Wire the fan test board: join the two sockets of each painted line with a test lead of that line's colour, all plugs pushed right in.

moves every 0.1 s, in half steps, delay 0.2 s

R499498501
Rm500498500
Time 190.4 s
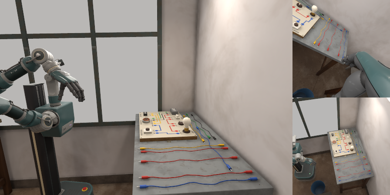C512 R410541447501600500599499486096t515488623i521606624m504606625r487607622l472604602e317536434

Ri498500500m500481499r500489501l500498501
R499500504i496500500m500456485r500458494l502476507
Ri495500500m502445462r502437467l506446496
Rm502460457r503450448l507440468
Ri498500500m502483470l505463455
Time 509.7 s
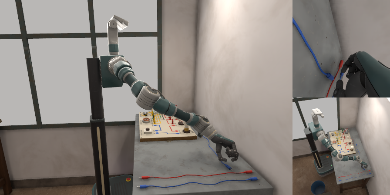C512 R598621430501572431600500502010t517529607i517565608m507543574r490540566l479539560e501545457

R489516500499472499500
R489522500499468499500
R490526502500476500500
R494526503
R497522503501496499500
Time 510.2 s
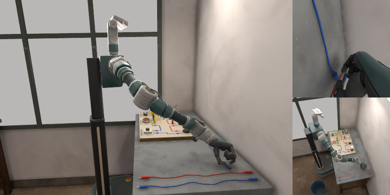C512 R597625430514571431598500520010t517529607i517565608m507543574r490540566l479539560e498544454

R497516503
hold
R496506501
Ri500499500
hold
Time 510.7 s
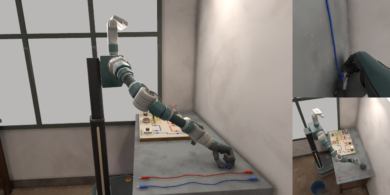C512 R597629430518572433597500526010t517529606i517565608m507543574r490540566l479539560e497546455

Rt501502500i500497500
R496504501t501504500i501495500
hold
Rt501504500i501495500
Ri500495500
R493504502
Rt500502500i501495500
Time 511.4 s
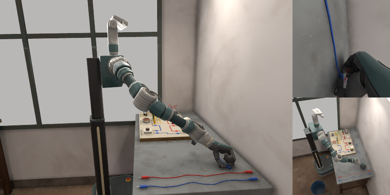C512 R598629430518572433597499526004t517533606i518562608m507543574r490540566l479539560e497546456

Ri501494499
Rt500502500
Rt500500499i500497498m500500499
Rt501503497i501495497m500500497r500500498l500500498
Rt501507496i502492495r500500497l501500497
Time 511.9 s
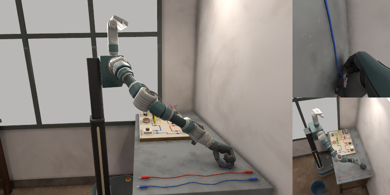C512 R598629430518572433597499526001t517535606i518559608m507543574r490540566l479539560e497546455

Rm500500497r500500497
R494502503t501508497i501491497m500500497r500500497l501501497e494520509
Rm500500497r500500497e486530512
Rm500500497r500500497l500500498e485534513
R496502501499500501500t501509496i502491496m500500497r500500497l500500498e486534514
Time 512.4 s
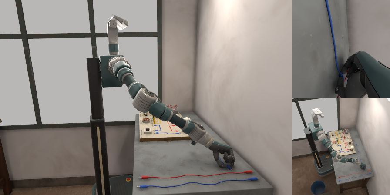C512 R597629430518572433597500526001t518535605i518559607m507543570r490540562l479540556e497547456

Re488534516
Rm500500497r500501497l500501498e488534519
Re488536521
R496502501e490536524
Rm500501498r499501499l500501499e492534526
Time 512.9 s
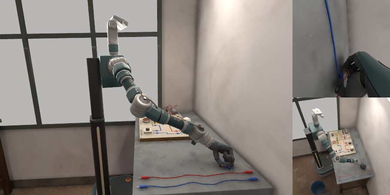C512 R597629430518572433597500526000t518536606i519558608m507544565r490541558l479541553e492555458

R494502500
hold
Rr500501499
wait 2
R496496501t502514492i502486492
R496488501t503520488i503481488
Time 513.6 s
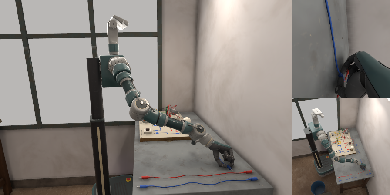C512 R597629430518572433597500526001t518536606i519558608m507545563r490542556l478542551e490561462

R493468499501504499500t503518489i503482489
R491448494504508496500t502515492i502486492m500501499r500501499l500500499
R486424486510512490500t502510494i501490494
R480408478514520486500i502490495
R471392469518528481500
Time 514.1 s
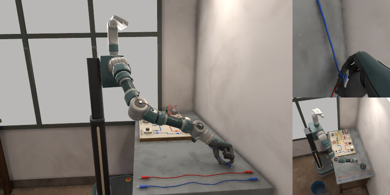C512 R597624430517572433597499523001t518535606i518558608m507545563r490543556l478542551e488559459

R464384465522532480500t501513493i502489494
R454378464524534481500t502515491i503487492e453460460
R447380463522534486500t502517490i504485491m500500501e453464465
R436386463522530491500t502518488i504483489e450468471
R429392464521526495500t502520487i504481488
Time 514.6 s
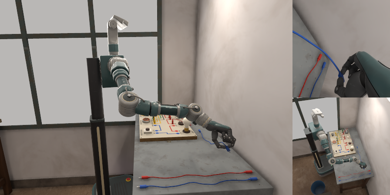C512 R589596422514581443598481498001t518535606i518558608m507545562r490543555l478542550e476549448

R417400467518520501500t502521486i504480487
R408408472518514504500
R398418479518508507500i504481486
R389428485519502510500
R385444498520498511500
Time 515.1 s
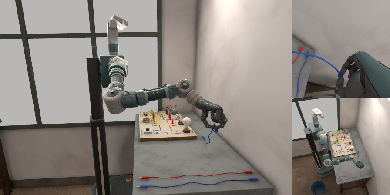C512 R570569414507590456594480474001t518535606i519558609m507546563r490543555l478542550e462544443

R384458513523494511500
R392474534524488512500
R403490557527482512500
R425506580531476511500e458520520
R444518598534472508500e466522520
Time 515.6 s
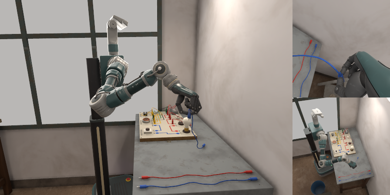C512 R542555416501597474596492474001t518535607i518558609m507546563r490543555l478542550e446549446

R465528614537470508500
R481534621537470508500
R493536625540472508500
R498538626541472506500
R502538627543474508500
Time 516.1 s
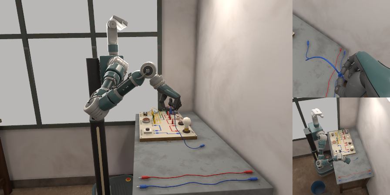C512 R528560442497600502600503497001t518535607i518558609m507546563r490543555l478542550e439556451

R503536629543478508500
R505536627541480509500
R506536629538482509500
R506536629537486508500
R505536630534490508500
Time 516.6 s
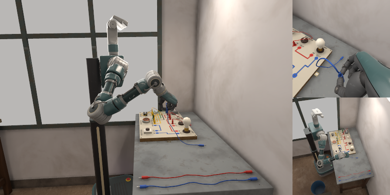C512 R528569476486592535598507520001t518535607i518558609m507546563r490543555l478542550e441563457

R505536630531492508500
R508538630527494507500
R508540630521498504500
R505540630518502501500
R505542630511506497500
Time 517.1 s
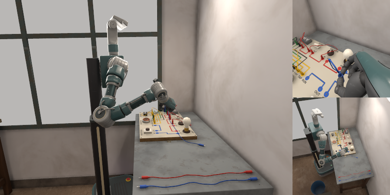C512 R528578509474578557595508532001t518535607i518558609m507546563r490543555l478542550e444572465

R502546627506510494500e490542574
R492552618503510494500e473538580
R479556605504510493500
R460560584508508494500
R446562562513508498500e419490535
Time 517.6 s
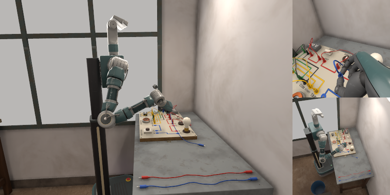C512 R529590541478573565596504528001t518535607i518558609m507546563r490543555l478542550e442582482

R443566539516504501500e426474498
R448566522517502503500t501518488i503484489m500500499e442472488
R465560510514500503500t501513492i503488493m500500498l500501500e463482495
R482548507t501511495i502489494m500500499
R494532506503500500500t501510495
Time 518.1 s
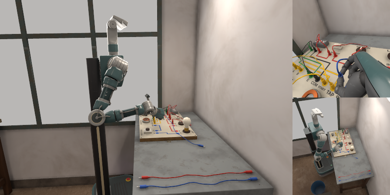C512 R516607556482565573597501523001t518535607i519558609m507546563r490543555l478542550e424580489

R499518504m500500501l501500500
R499508501
hold
hold
hold
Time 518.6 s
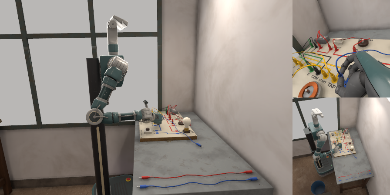C512 R514614557482563576597500523001t517536606i520558609m507546562r490543555l478543550e422579489

hold
R501500501
R503502503
hold
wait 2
R499506501493500499500
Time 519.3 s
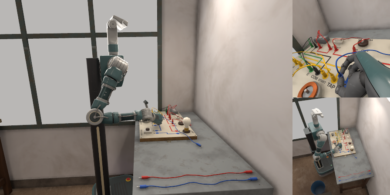C512 R514615557482563576597500523001t517536606i520558609m507546562r490543555l478543550e422579489

R499512499487502496500
R500510500490502496500e499498496
R500508503496500499500t501509495i500490494r500500501e507496484
R501508504e512496479
R501508504e510496481
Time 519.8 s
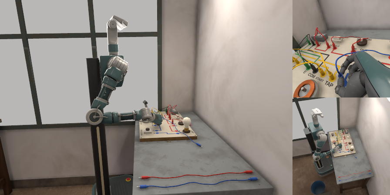C512 R514616556483567572597500522001t517536606i520558609m507546562r490543555l478543550e421579490

R500506503t502510495e507498487
R500506503
Rt502511495
R499502501t502513494i503488493
Rt502515492i503486491
